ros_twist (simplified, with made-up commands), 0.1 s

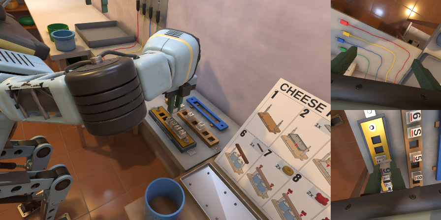R 482 -441 84, 0 0 -100, 98 -20 0, 19. L 498 33 289, 0 0 -100, 0 100 0, 110. Base. Camera 71 -757 506, 58 50 -64, 71 -70 10

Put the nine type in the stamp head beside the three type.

right_twist: {linear: {x: -0.020, y: 0.057, z: -0.077}, angular: {x: 0.00, y: 0.00, z: 0.00}}
right_gripper: {position: 0.000}
left_twist: {linear: {x: 0.000, y: 0.000, z: 0.000}, angular: {x: 0.00, y: 0.00, z: 0.00}}
left_gripper: {position: 0.110}
cmd_vel: {linear: {x: 0.000, y: 0.000}, angular: {z: 0.00}}
